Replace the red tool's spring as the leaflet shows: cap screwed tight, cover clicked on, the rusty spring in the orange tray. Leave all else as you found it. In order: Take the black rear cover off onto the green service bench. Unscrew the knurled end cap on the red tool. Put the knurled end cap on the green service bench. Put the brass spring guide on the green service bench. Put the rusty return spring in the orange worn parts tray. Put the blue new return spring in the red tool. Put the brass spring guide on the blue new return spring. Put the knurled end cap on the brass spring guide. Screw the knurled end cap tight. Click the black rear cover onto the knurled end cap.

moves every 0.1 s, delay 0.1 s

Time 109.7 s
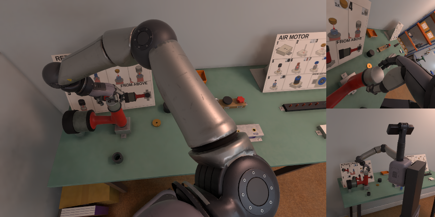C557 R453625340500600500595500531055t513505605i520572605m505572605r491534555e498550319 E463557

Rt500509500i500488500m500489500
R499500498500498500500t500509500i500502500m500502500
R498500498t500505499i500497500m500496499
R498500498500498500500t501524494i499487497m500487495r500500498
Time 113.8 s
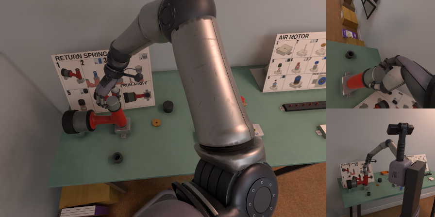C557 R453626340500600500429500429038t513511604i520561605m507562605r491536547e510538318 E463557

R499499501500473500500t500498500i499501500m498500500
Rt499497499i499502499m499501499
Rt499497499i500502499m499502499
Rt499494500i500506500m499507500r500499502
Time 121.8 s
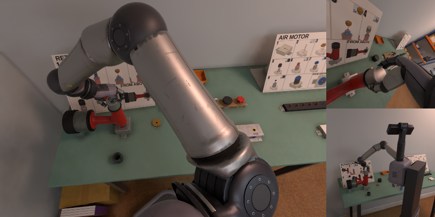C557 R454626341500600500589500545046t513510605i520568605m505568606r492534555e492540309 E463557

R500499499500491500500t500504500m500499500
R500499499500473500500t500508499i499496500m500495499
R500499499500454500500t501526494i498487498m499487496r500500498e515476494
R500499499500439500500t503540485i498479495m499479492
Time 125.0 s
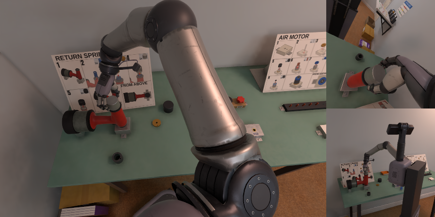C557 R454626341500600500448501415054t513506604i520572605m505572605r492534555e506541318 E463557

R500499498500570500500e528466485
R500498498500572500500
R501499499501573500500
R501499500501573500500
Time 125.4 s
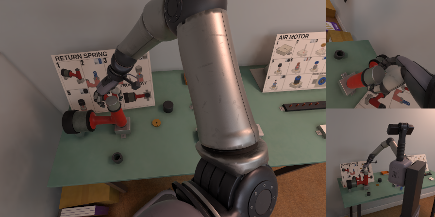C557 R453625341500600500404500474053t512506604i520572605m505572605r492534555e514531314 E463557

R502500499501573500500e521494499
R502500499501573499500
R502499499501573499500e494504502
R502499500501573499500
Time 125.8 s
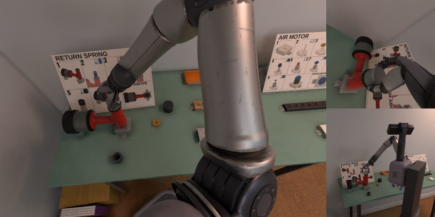C557 R453626341500600500416500554053t512506604i520572605m505572605r492534555e520527312 E463557

R501499499501573500500
R500499499501573500500
R499499499501573499500
R499499498501573499500
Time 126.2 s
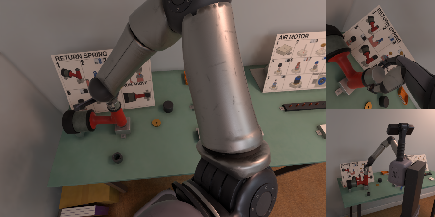C557 R454625341500600500484500599053t512506604i520572605m505572605r492534555e511528310 E463557

R499500498501573499500
R499500497501572499500t500505500i500496500m500496500
R499500497500566500500t500506500i500495500m500495500
R499500497500557500500i500495500m500495500
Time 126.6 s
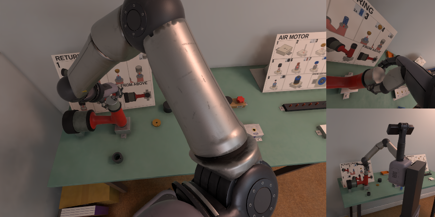C557 R454625341500600501562499578052t512507604i520572605m505571605r492534555e497534309 E463557

R499500498500538500500t500505500i500495500m500495500
R500499499500518500500t501500500i500499500m500499500
R500499499500499500500t501513499i500495500m500494499r500500499
R500499499500483500500t503530492i499486497m500486495r500500497
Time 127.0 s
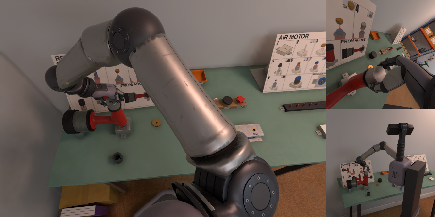C557 R454625341500600500593500538043t512511604i520566605m505567605r492534555e492541310 E463557

R500499499500463500500t505544482i498478494m500478492
R500498499500446500500t504542483m500480493e519473494
R501498499500434500500t502537487i498481496r500500498
R501498499500429499500t501529491i498485497m500485496r500500498
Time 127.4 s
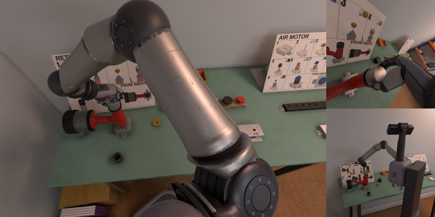C557 R454625341500600500576500565038t514515604i520564605m505565605r492534553e495537309 E463557

R501498499500426499500t500522495i499490499m500489498r500500498
R501499499500426499500t499518496i499493499m500491498r500500498
R501499499500426500500t499514498i499495500m500494499r500500498
R501499499500426500500t498511498i499497499m500496499r500501498
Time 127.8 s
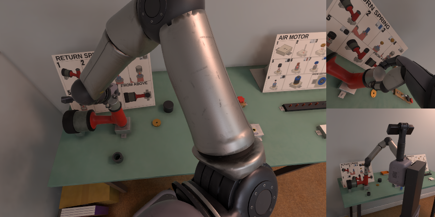C557 R454625341500600500504500600039t513512605i520563605m505564605r492534550e506529310 E463557

R501499499500426500500t498509499i500498500m500497500r500501498
R501499500500426500500t498507499i500499500m500498500
R501499500500426500500t498511498i500497499m500497499r500501500
R500499501500426500500t498516497i499494499m500494498
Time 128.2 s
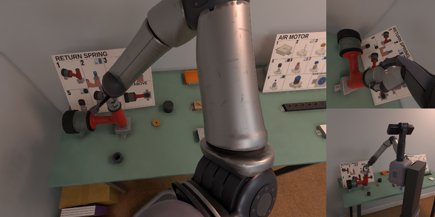C557 R453625341500600500429500570041t513511605i520564606m505565606r492535548e520527313 E463557

R500499501500426500500t499523495i499491498m500491497r500501500
R500499501500426500500t500528493i499489498m500489497
R501499502500426500500t500529493r500500499e477524513
R501499502500427500500t499527493r500500499
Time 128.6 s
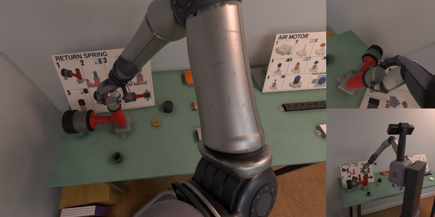C557 R453625341500600500400500495039t514512604i520563605m505563605r492536548e515528313 E463557

R500499502500432499500t498525495i498491499m500491498
R499499502500439499500t498517497i499493499m500493498
R499499502500451499500t499506499i500497499m500497499
R499499501500464500500t500499500i500500499m500500499
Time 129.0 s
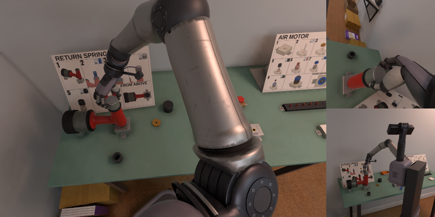C557 R454625340500600500433500426039t514513605i521564605m505565605r492536547e507538317 E463557

R498499501500478500500t500497500i500501500m500501500
Rt499496500i500502500m500502500
Rt499496500i500503500m500503500
Rt499495500i499506500m500506500r500499504
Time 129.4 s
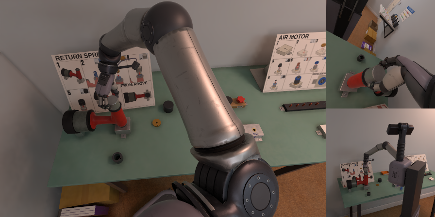C557 R454625341500600500460500408044t515510604i521567605m505567605r492536547e503543318 E463557

Rt499497500i498506500r500498505
Rt499499500i499503500m500503500r500498506
R500499498500508500500t499500500r500499504
R500499498501524500500t499500500i500499500r500500503e510485496
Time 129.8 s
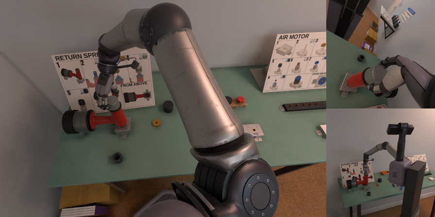C557 R454625341500600500461500408054t514506605i520573605m505572605r492534552e503543318 E463557

R500499499501541500500r500500502
R500499499501556500500
R500499499500564501500
R501498499500568501500e526467485
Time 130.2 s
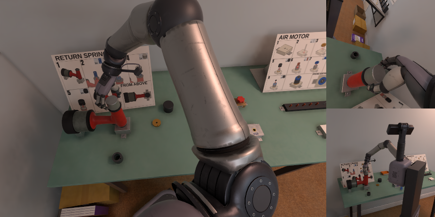C557 R453625341501600501430501429054t513506604i520572605m505572605r492534555e508537316 E463557

R501498498500569500500
R501499499500570500500
R501500499500570500500
R502500499501569499500
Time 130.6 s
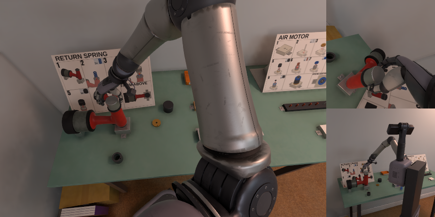C557 R453625341500600500400500499054t513506605i520572605m505572605r492534555e516528312 E463557

R503500499500569499500
R502499499501569499500
R501499500501570499500
R500499500501569499500
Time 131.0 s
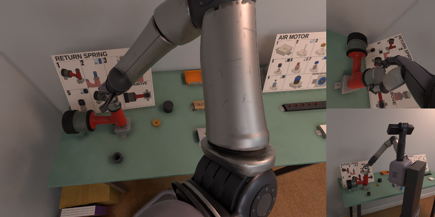C557 R453625341500600499429501571054t513506605i520572605m505572605r492534555e521528313 E463557

R499499499502569499500
R500499499502569499500
R500499499501570500500
R499499498501570500500
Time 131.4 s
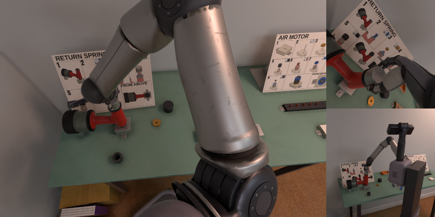C557 R454625341500600500501500600054t513506605i520572605m505572605r492534555e508529310 E463557

R499500498500569500500
R499500497500569499500
R499500497500566499500t500505500i500494500m500495500
R500499497500560499500
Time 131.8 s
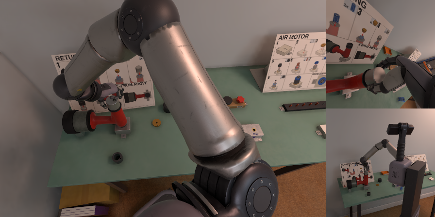C557 R454625341500600500572500569054t513506605i520572605m505572605r492534555e496536309 E463557

R500499498500546500500t500505500i500495500m500495500
R500499499500527500500t500504500i500496500m500495500
R500499499500507500500t500504500
R500499498500491500500t500507499i500497500
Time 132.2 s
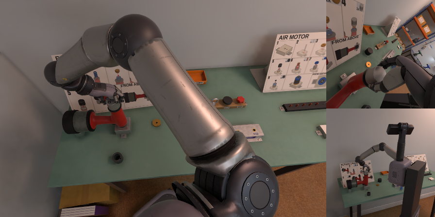C557 R454625341500600500598500519043t513511605i520566605m505567605r492534555e490545311 E463557

R500499498500473500500t502525494i499488498m500488496r500500498
R500499499500454500500t503540485i498480495m500480493
R500499499500439500500t503541483i498478494m500479492r500500497
R501498499500430500500t502539485m500479493e527467494
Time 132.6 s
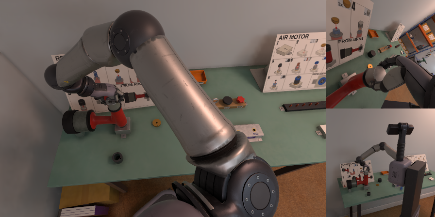C557 R454625341500600500591500541038t514514604i520564605m505565605r492534554e492542310 E463557

R501498499500427500500t502533489i498483496m500483495r500500498
R501499499500426500500t501526493i498487498m500487497r500500498
R501499499500427499500t500519496i498492499m500491498r500500498
R501499499500427499500t499514498i498495500m500494499r500500498
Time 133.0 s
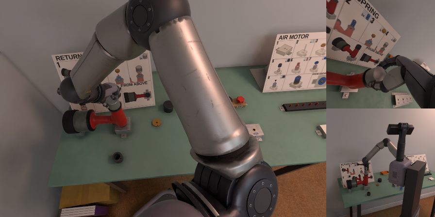C557 R454625341500600500534500594038t514513605i521563605m505564605r492534551e502531310 E463557

R501499499500427500500t499511498i499496499m500495499r500500498
R501499499500426500500t498509499i500497500m500497500r500501498
R501500499500426500500t498507499i500498500m500498500
R501500500500426500500t498509499r500501500
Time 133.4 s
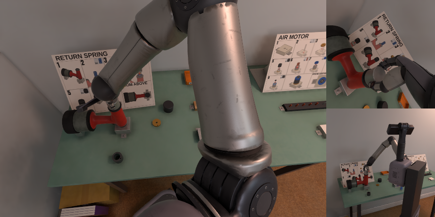C557 R453625341500600500454500589040t514512605i520564605m505564605r492534549e517528313 E463557

R500499501500426500500t498514498i499495499m500495499r500501500
R500499501500427501500t498518497i499492499m500493498r500501499
R500499501500427500500t499520496i499492498m500492497
R501499502500427500500m500493498
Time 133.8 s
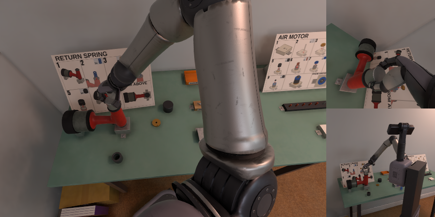C557 R453625341500600500403500525039t514512605i520563605m505564605r492535548e517526311 E463557

R501499502500426499500t498519497e474528515
R500499502500426499500t498520496i499493499
R500499502500430499500t498521496i499492499m500492498
R499500502500436500500t497520496e469535510
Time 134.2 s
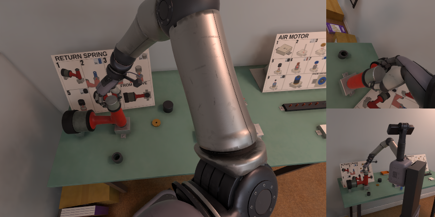C557 R453625340500600500416500445039t515512605i520564605m505564605r492536547e509533315 E463557

R499500502500446500500t498510499i499495499m500496499
R498499501500457500500t500499500i500499500m500499500
R498499501500471500500t500497500i500501500m500501500
R498499501500484500500t500496500i500502500m500502500
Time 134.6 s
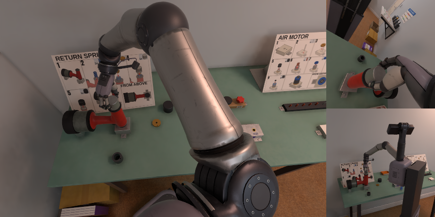C557 R454625341500600500467500406040t515513605i520565605m505566605r492536547e501543317 E463557

Rt499496500i500503500m500503500
Rt499495500i500505500m500506500r500499502
Rt499497500i499505500r500499504
Rt498498500m500503500r500499504
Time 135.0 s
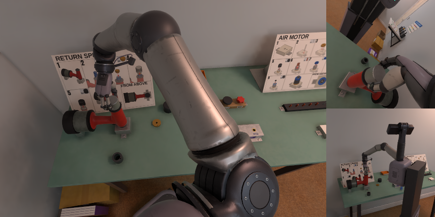C557 R454625341500600500481500402049t515508605i521569605m505569605r492535548e499546317 E463557

R500500498500502500500i499501500r500499505
R500499498500516500500t499500500r500499504
R500499498500533500500
R500498499501550500500r500500502
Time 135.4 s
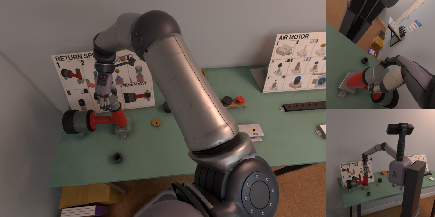C557 R454625341500600500477500403054t513506605i520573605m505572605r492534554e499545317 E463557

R500499499500560500500e528467492
R500498499500566500500
R500499499500569500500
R500499499500570500500
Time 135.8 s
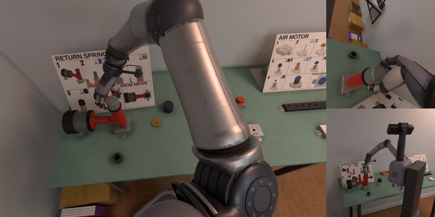C557 R453625341500600500425500434054t513506605i519572605m505572605r492534555e507536315 E463557

R501499499500570500500
R501499499501569500500
R502500499501569500500
R502500499501569499500e530507512
